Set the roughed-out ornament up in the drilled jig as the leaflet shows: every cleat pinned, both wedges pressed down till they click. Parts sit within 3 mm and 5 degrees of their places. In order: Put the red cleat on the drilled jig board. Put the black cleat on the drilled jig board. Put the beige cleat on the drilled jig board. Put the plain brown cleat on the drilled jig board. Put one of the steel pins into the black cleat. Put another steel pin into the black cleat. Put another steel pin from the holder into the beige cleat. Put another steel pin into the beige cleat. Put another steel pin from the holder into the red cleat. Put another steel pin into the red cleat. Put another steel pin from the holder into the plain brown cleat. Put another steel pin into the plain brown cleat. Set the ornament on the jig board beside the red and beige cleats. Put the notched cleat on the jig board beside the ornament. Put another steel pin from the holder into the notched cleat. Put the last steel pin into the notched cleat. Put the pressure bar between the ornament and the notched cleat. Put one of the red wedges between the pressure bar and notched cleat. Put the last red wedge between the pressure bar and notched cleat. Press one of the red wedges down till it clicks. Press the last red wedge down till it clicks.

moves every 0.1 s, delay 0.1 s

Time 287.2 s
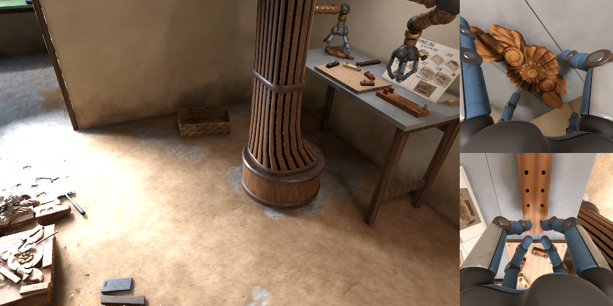C535 R735667668500600500408500538033t500474679i526500678m500526679r474500679e708554576 L708691875500600500409500458127t500575679i643500660m500428679r354500658e605612862

Lr499500499
hold
hold
hold
hold
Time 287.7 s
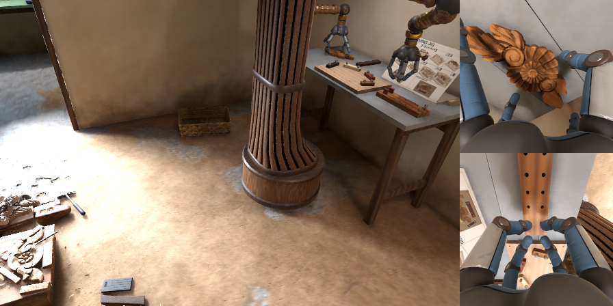C535 R735667667500600500408500538033t500474679i526500678m500526679r474500679e708554576 L709691875500600500409500459128t500574679i646500657m500427679r354500657e605612862

R498499500
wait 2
L499507499499500499500t500499500m500501500
L498514499t500495500m500505500
L498515500
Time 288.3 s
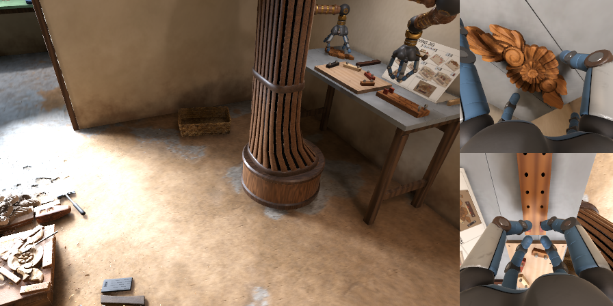C535 R735667667500600500408500538033t500474679i526500678m500526679r474500679e708554576 L709692875500600500409500459127t500574679i646500657m500427679r354500657e605613861

L499513500t500495500m500505500
L499508499t500495500m500505500
L499502500t500495500m500505500
Lt500495500m500500499
